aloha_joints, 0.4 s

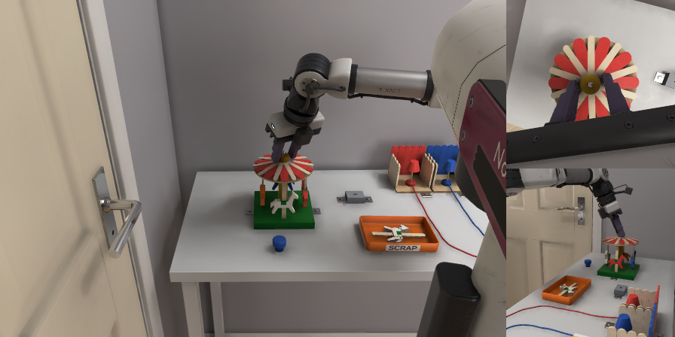R joints 8 102 -86 97 -96 76 50, 696 407 960, 31 28 -91, 67 -74 0, 35. Torso joints 583. Camera -132 267 1383, 85 22 -48, 24 -97 -2
[0.140, 1.784, -1.504, 1.700, -1.674, 1.324, 0.871, 0.32, 0.583]

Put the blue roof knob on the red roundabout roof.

[0.143, 1.791, -1.492, 1.701, -1.665, 1.335, 0.870, 0.40, 0.583]
